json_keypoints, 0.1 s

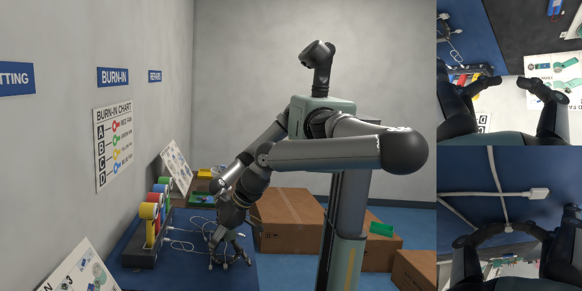R 380 161 7, -9 44 -90, -100 -1 10, 10, tips 0 -16 129, 23 93 137, 0 11 131, -23 91 139. L 425 418 253, 44 -12 -89, 26 97 0, 23, tips 0 21 129, 23 -102 129, 0 -19 131, -23 -101 131. Base. Camera 403 1210 724, 3 -97 -23, -100 -4 5
{"right": {"points": [390.4, 108.4, 114.3, 394.4, 160.9, 5.4, 364.7, 160.6, 8.2], "thumb": [0.0, -16.2, 129.0], "index": [23.0, 93.1, 136.9], "middle": [0.0, 11.3, 130.9], "ring": [-23.0, 90.8, 138.6]}, "left": {"points": [372.1, 432.4, 359.6, 430.7, 438.2, 252.9, 419.7, 397.1, 253.1], "thumb": [0.0, 21.1, 128.8], "index": [23.0, -102.1, 129.2], "middle": [0.0, -19.2, 130.5], "ring": [-23.0, -100.5, 131.1]}, "base": [0.0, 0.0, 0.000]}

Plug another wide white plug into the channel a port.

{"right": {"points": [391.0, 108.6, 114.0, 390.4, 161.0, 5.7, 370.5, 160.8, 7.5], "thumb": [0.0, -11.5, 126.7], "index": [23.0, 86.7, 140.6], "middle": [0.0, 4.2, 127.4], "ring": [-23.0, 84.3, 142.1]}, "left": {"points": [372.1, 432.4, 359.4, 430.8, 438.2, 252.7, 419.8, 397.1, 252.9], "thumb": [0.0, 21.2, 128.9], "index": [23.0, -101.7, 129.8], "middle": [0.0, -19.2, 130.4], "ring": [-23.0, -103.2, 128.5]}, "base": [0.1, 0.0, 0.000]}
